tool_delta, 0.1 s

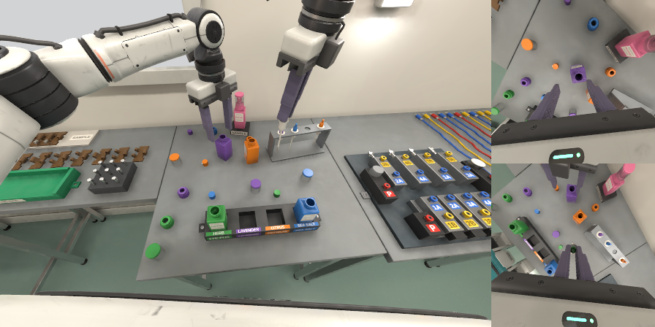R 94 226 343, -10 99 9, 62 -1 79, 13. L -81 343 422, 0 100 -1, 64 1 77, 66. Base. Camera 485, 0 77 64, 100 0 0

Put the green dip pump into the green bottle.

R506433506500500509496 L514515501498501493500 B500500500
